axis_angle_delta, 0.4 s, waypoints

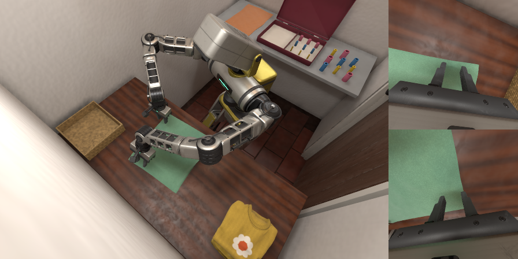R 384 -125 883, -3 -1 -100, 45 -90 -1, 37. L 575 53 882, 29 7 -96, 44 -90 6, 34. Base. Camera 554 479 1811, -27 -43 -86, -87 48 3

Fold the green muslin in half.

right position: -5.1 -4.0 -2.0; rotation: -0.39 0.86 0.31 6.1
left position: 3.1 -6.0 -2.0; rotation: 0.24 -0.91 0.33 4.9
base: 0.0 0.0 0.0
